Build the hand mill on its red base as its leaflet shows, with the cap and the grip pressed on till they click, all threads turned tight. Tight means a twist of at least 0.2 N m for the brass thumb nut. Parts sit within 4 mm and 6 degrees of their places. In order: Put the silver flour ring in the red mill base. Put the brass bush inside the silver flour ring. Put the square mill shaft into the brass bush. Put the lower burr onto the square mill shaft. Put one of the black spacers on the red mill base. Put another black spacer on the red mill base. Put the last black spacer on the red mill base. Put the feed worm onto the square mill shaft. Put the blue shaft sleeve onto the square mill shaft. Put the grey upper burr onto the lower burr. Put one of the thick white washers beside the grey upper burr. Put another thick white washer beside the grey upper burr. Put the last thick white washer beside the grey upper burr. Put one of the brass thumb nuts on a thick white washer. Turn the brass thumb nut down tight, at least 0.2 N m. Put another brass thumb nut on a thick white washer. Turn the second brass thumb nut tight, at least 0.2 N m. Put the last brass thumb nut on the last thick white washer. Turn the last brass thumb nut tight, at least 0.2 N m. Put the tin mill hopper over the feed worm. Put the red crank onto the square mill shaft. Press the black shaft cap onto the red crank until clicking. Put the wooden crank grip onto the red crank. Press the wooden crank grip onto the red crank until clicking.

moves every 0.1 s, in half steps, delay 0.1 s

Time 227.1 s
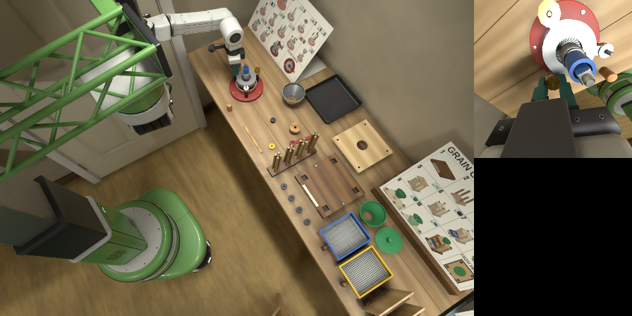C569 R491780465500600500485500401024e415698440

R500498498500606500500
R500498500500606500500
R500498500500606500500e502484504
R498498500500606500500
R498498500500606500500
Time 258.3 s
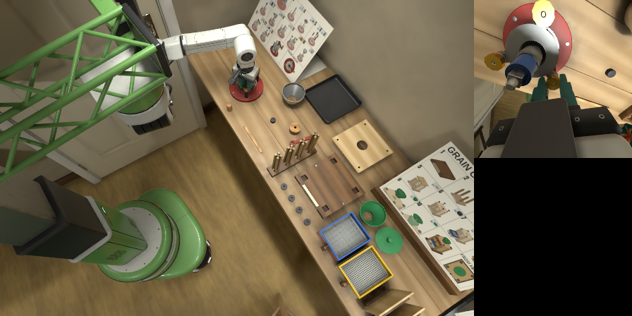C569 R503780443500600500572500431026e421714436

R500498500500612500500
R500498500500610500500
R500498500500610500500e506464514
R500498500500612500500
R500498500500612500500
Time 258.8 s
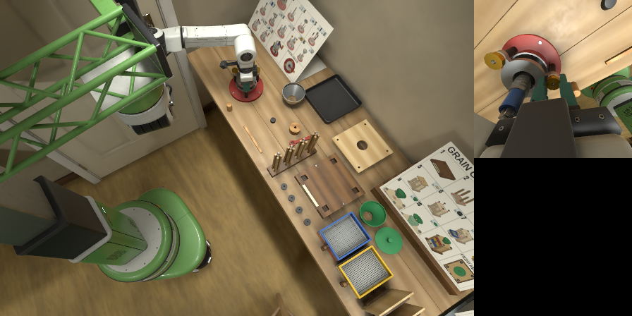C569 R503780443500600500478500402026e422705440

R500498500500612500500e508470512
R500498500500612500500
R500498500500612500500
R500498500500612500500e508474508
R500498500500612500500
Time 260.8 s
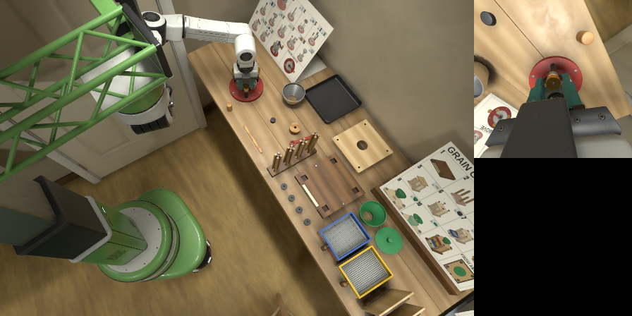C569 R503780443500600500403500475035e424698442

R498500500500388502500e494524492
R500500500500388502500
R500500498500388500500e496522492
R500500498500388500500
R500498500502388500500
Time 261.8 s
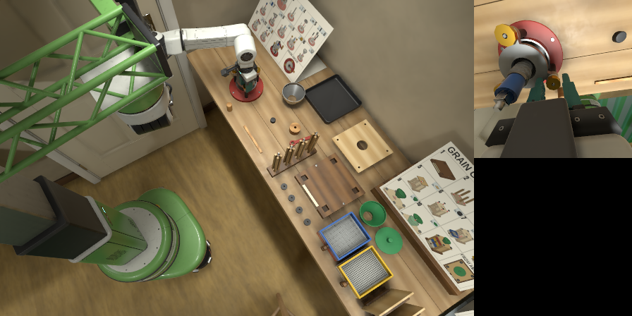C569 R503779443500600500568500427035e421714436

R500500498500388500500
R500500498500388500500
R500500500500388500500e502536480
R500498500500388500500
R500498500500388500500
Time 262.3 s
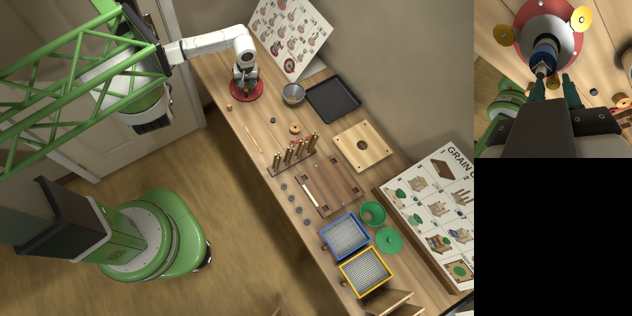C569 R503780443500600500598500522035e421724430

R500500498500388502500e508540476
R500500500500396502479
R500500500500434500500
R500500500502472500500
hold
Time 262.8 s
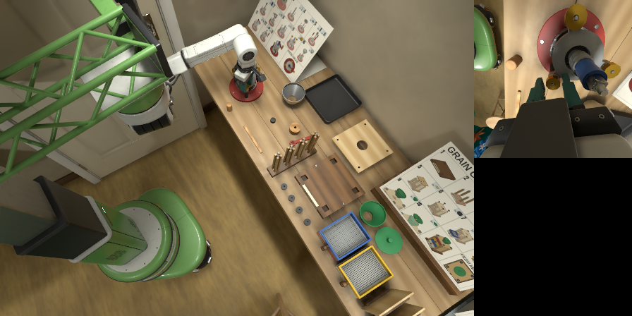C569 R503780443500600499551500586027e423732425

R500500500500500500500
hold
hold
hold
hold
R500500500500544500500e496478514
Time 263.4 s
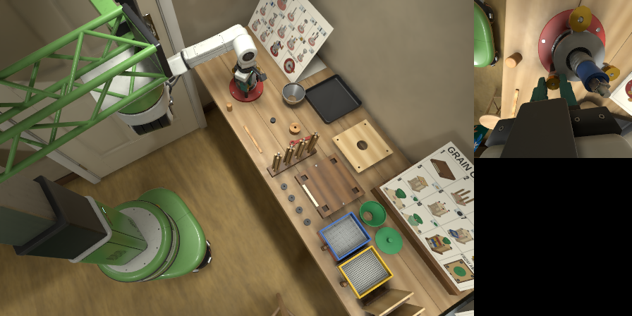C569 R503780443500600500550500587026e423732425

R500500500500586500500
R500500500500604500500
R500500500500606500500e494460528
R500500500500606500500
R500500500500604500500
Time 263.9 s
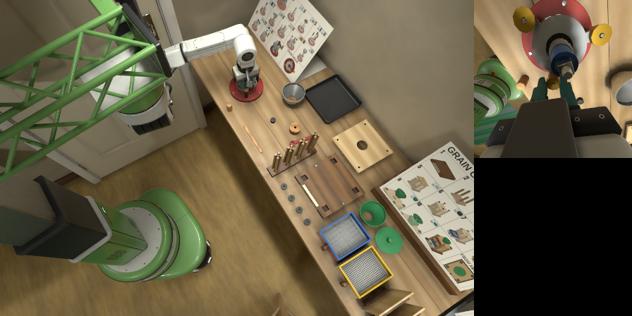C569 R503780443500600500599500515026e421722432

R500500500500604500500e498460522
R500498500500606500500
R500498500500606500500
R500498500500606500500e502466516
R500498500500606500500
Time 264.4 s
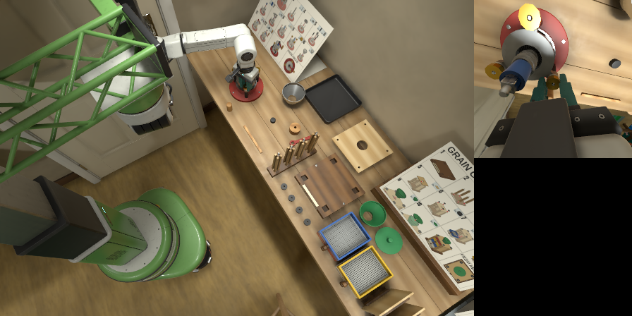C569 R503780443500600500568500427026e421713437

R500498500500604500500e504464516
R500498500500604500500
R500498500500606500500
R500498500500606500500e504470512
R500498500500604500500
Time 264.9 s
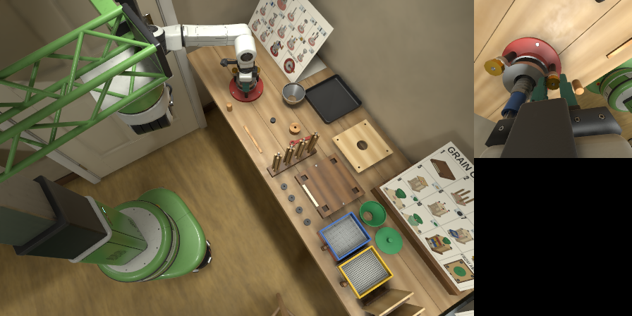C569 R503780443500600500478500402026e423704440

R500498500500604500500
R500498500500606500500e508470510
R500498500500606500500
R500498500500606500500
R500498500500606500500
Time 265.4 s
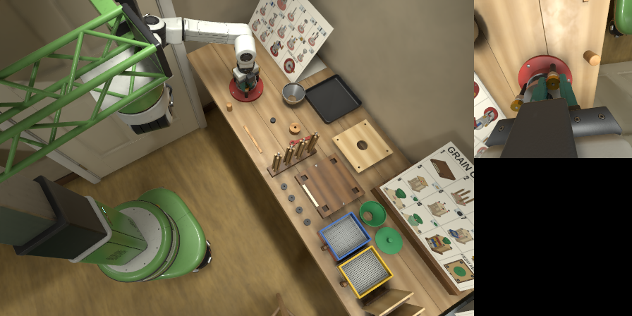C569 R503780443500600500407500463026e424698442

R500498500500606500500e510474508
R500498500500606500500
R500498500500602500500
R500498498498576500500
R500498500500550500500
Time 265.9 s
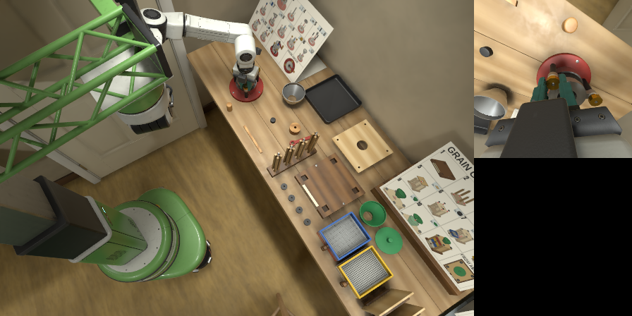C569 R503780443500600500413500549024e426693444

R500498500500538500500
R500500500500500500500
hold
hold
hold
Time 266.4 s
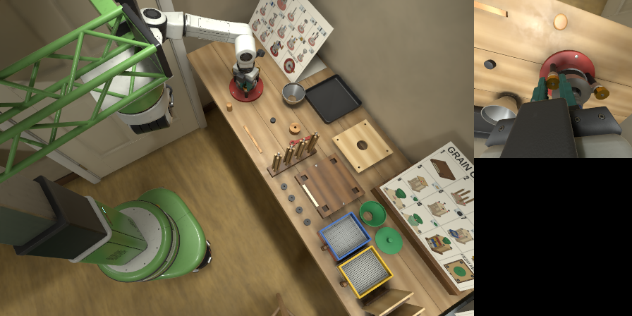C569 R503780443500600500417500556024e426693444

hold
R500500498500498500515
hold
hold
hold
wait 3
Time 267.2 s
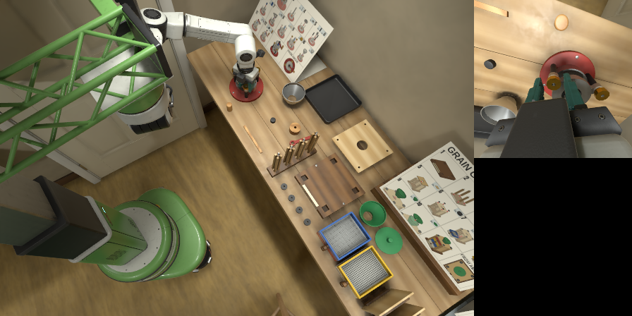C569 R503780443500600500416500555039e426693444

hold
R506476502500494500478
R514456504500484500500
R534466506500450500500e528488506
R554490508500414500500e550508504
R568500512500396500500e562522500
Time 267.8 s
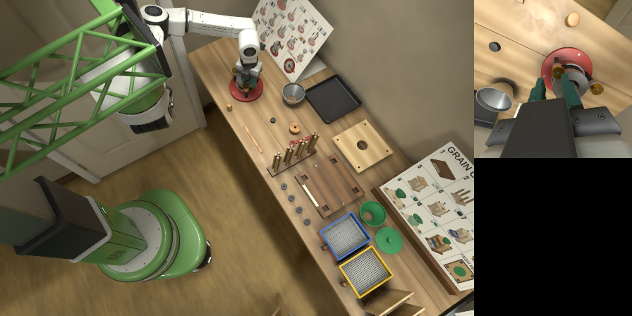C569 R510774444500600500402500522023e431692445

R570504512500392500500e566522498
R572506512502390500500e568520496
R574506512502390500500e570518494
R572504512500392500500e570518490
R572504512500392500500e570518486
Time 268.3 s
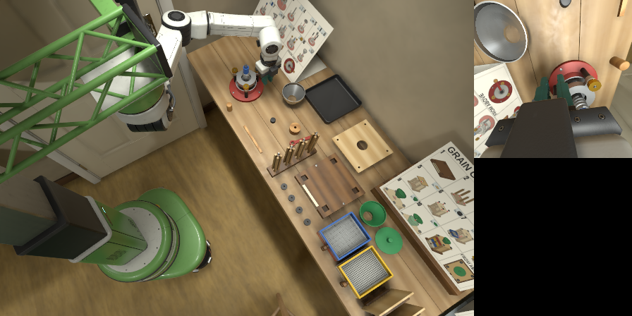C569 R530775448500600499429499429017e450697443

R572504512502390500500e570514484
R572506512502390500500e570510482
R568506512502392500500e570510478
R562510510502400498500e564510478
R544522508502432498500
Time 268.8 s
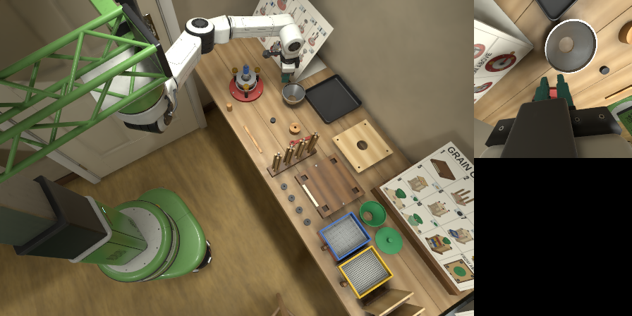C569 R549778451500600500526500403017e469700438

R524532504500466500500
R510524502500488500500
hold
hold
hold
R500510498
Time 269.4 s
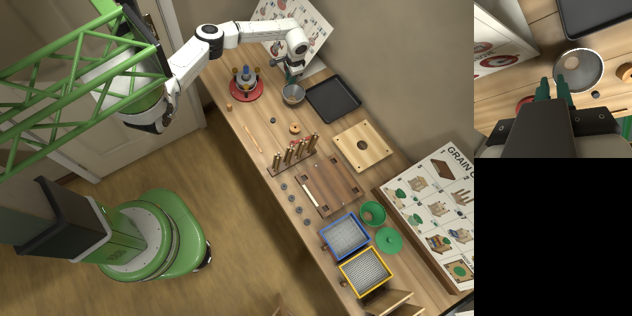C569 R551782451500600500535500406017e473703436

R500522498
R498526498500502500500
R498520498
R500512498
hold
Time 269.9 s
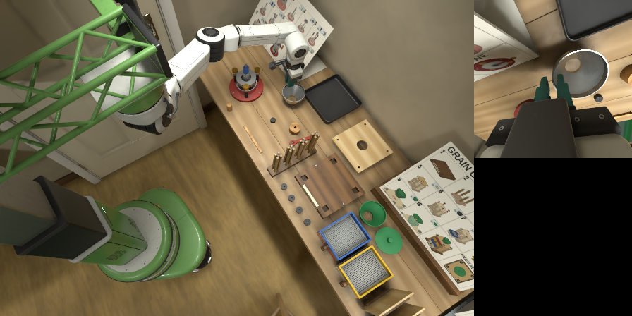C569 R551787451500600500534500406017e474706434

hold
R500498500500500500483
hold
hold
hold
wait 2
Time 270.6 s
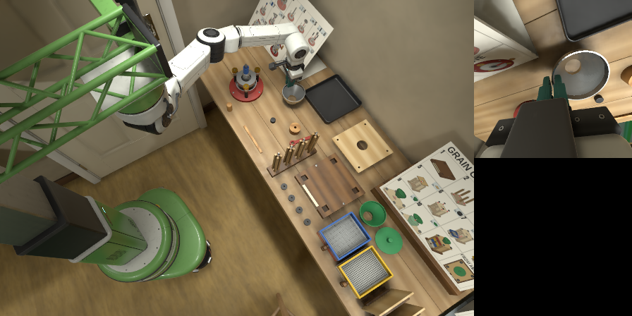C569 R551787451500600500534500406004e474706434

hold
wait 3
R498476500
R498450500
R500428500
R502418498e488458516
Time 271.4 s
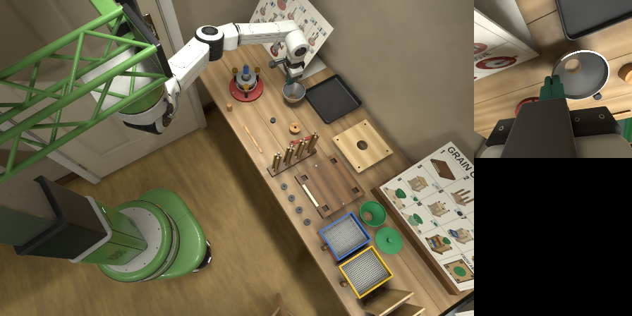C569 R551780451500600500534500406004e472702437

R500412500e492448518
R498412500500500500500
R498414500
R496412500
R484416504
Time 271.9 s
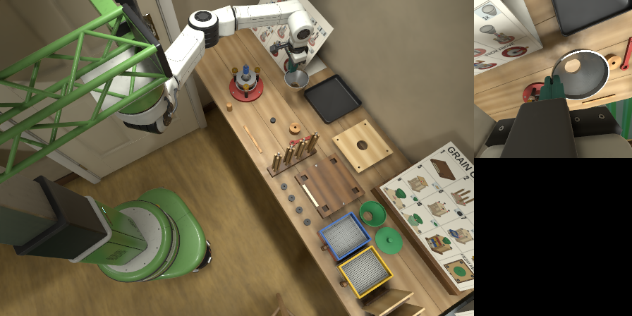C569 R551757451500600500534500406004e469690441

R466424510e466460516
R438440520498494500500e438464522
R412456528498488500500e410484522
R392478531500488500500e396506517
R386492533500490500500e392518509
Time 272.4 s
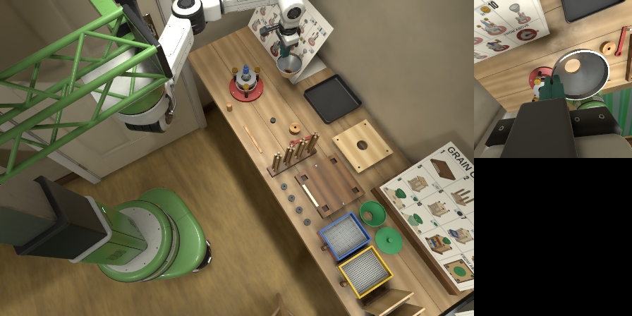C569 R536741456501600500539500408004e450684446

R382502535498490502500
R384500535498488500500
R386502533500488500500
R394508531500490502500
R428534522500494502500
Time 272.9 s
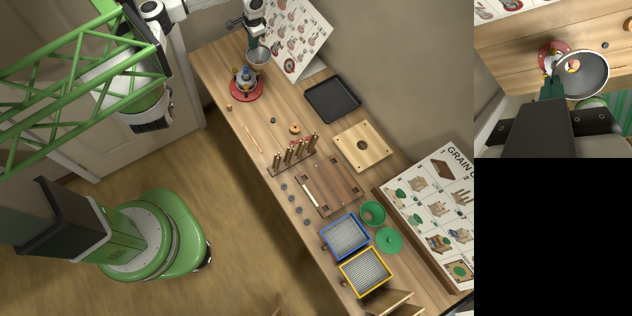C569 R502742466500600500549500413004e422688444

R464562510e472528490
R488568504e490532492
R496552502e498526494
R500528500e498514496
hold
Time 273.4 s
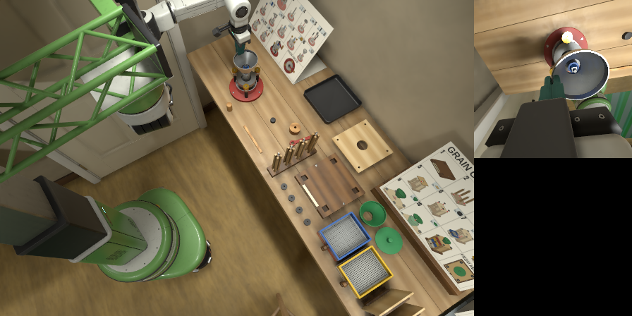C569 R497755468500600500549500413004e419694442

hold
hold
R500518498
R500536498
R500544498
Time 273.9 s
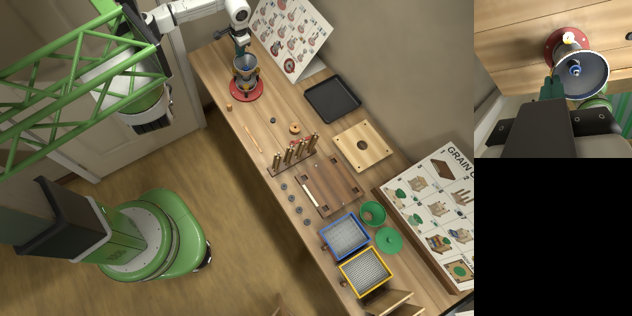C569 R497760467500600500549500413004e419697442

R500538500
R500532498
R500522498
R500516500
R500512500
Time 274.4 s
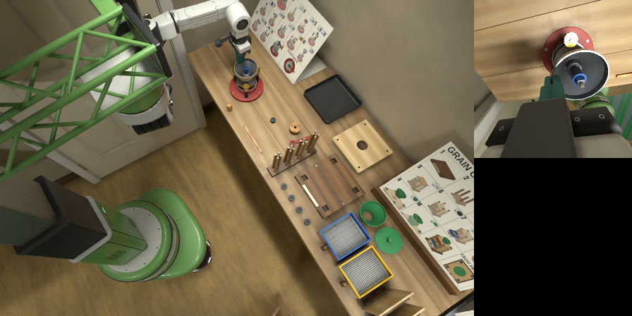C569 R497767468500600501549501413004e419701441

hold
R500502500
hold
hold
R500500498
R500504498
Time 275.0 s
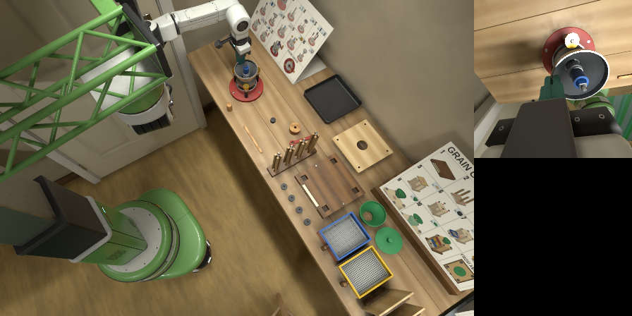C569 R497769468500600500549500413004e420702440

hold
R500500500498500500500
hold
hold
R500500498500500500513
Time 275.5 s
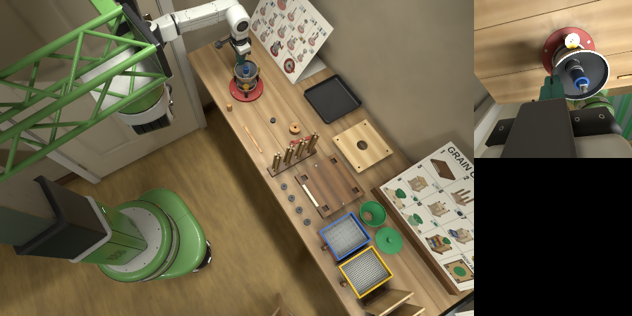C569 R498769468500600500550500413004e420702440

hold
hold
hold
hold
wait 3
R500474500e498480506
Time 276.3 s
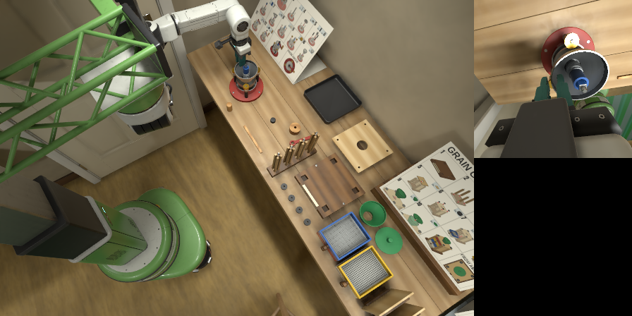C569 R498769467500600500550500413017e420702440

R504448494500500500504
R520436480500500502500
R538440458498502504500
R560460436496504508500
R574482420494506510500e580486514
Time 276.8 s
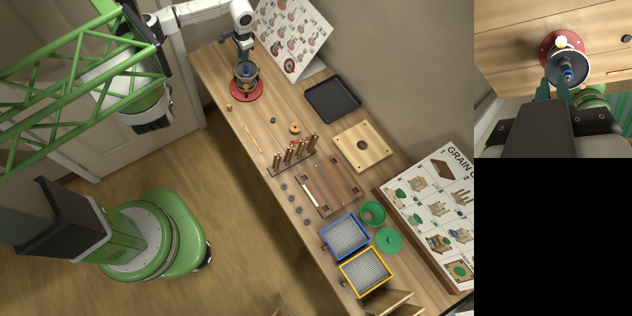C569 R503756461498600499549500413021e426696443

R582496410494506512500
R580498410496506512500
R582498410496506510500
R582498410494506510500e602498491
R582500410494506510500
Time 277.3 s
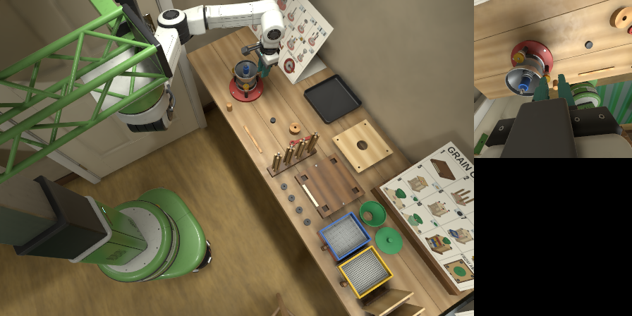C569 R525755438488599495544501410021e453695444

R582500410496506510500
R582500410496506510500
R582498410494506510500e610500459
R580498410494504510500e606494453
R580498412496506510500e606496443
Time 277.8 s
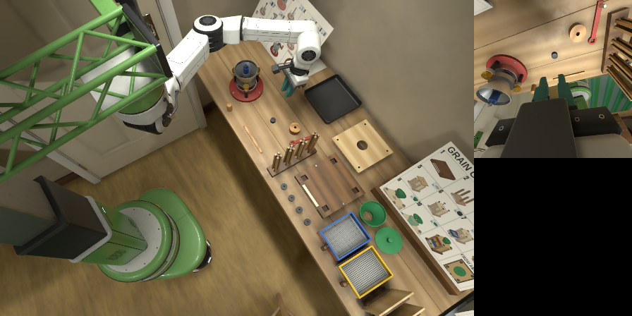C569 R547755414477597491539501408021e482695434

R580506412496506510500e606502431
R576518416494506510500e600506423
R562538432496504508500e574512428
R544560452498502504500
R524576476
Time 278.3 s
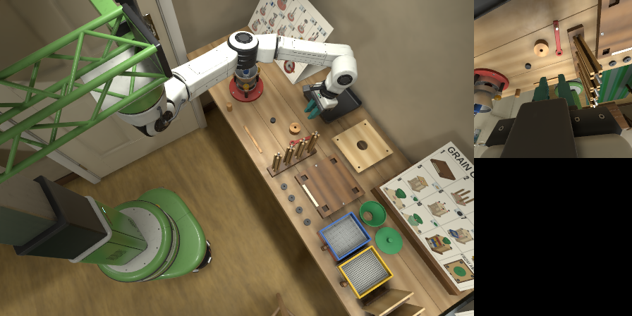C569 R567763392467594488535500406021e506698415

R510584490
R502586498
R500584500
R500570500
R500552500
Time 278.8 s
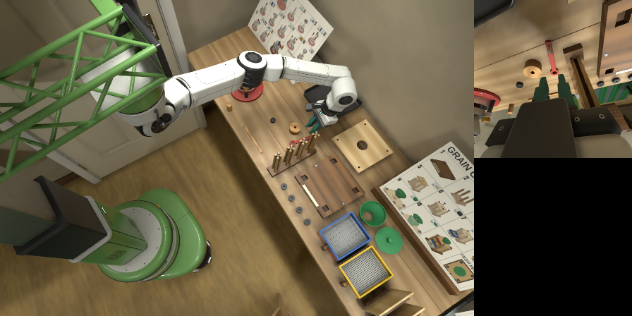C569 R568783391467594488535500406021e508708407

R500528502
hold
hold
hold
R500514498500502500500
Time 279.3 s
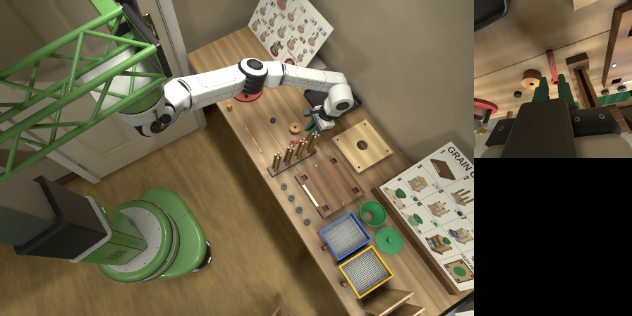C569 R568788391468594488534500406021e508710405

R500530498
R498542498
R498542500
R500538498
R500530498
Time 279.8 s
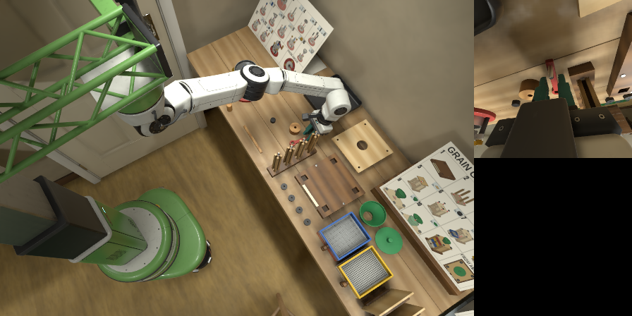C569 R568798390468594488534500406021e510714400

R500518498500502500500
hold
hold
R500498500500500498479
hold
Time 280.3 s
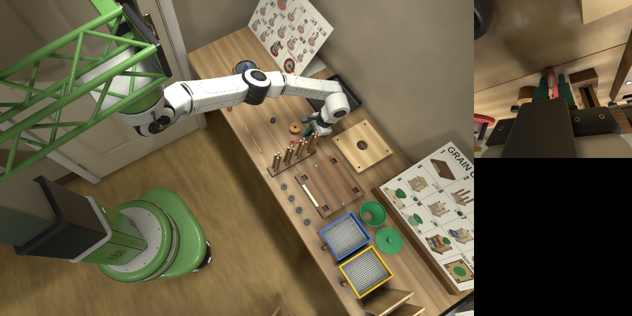C569 R568800390468594489533500406021e510715399

hold
hold
hold
hold
hold
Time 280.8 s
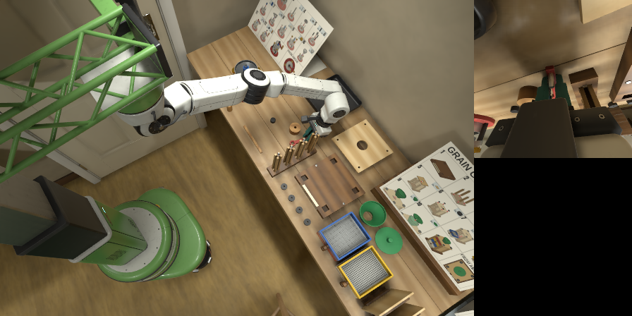C569 R568800390468594488533500406013e510715399

hold
R498474500e498486518
R500446500e494472532
R500424502e492464540
R498414500
R498408500
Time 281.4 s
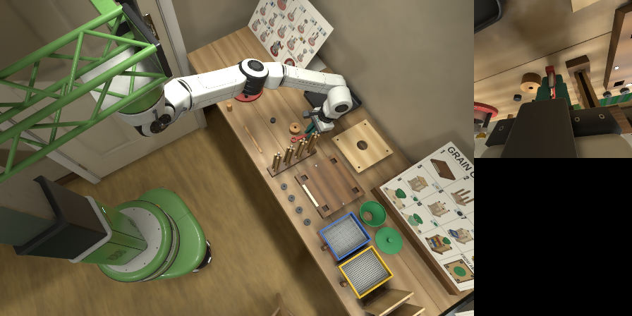C569 R568783390469594489533500406013e508708407

R500406500
R500406500
R496408504500500502500e496454526
R484412512500502502500
R470420526500510502500
